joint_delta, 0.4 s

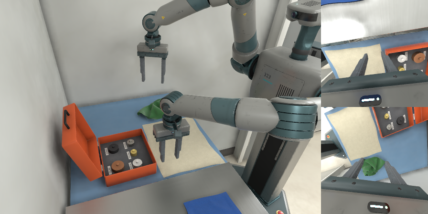R joints 149 -15 144 102 33 63 85, 551 -351 286, 0 0 -100, 77 -63 0, 80. L joints 106 5 -112 80 -70 73 -33, 637 -52 94, 0 0 -100, 98 -21 0, 50. Torso joints 665. Base. Camera 976 438 749, -42 -71 -57, -87 50 2

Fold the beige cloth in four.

R413537544535548363283473 L495501497499497497499500 B500500500
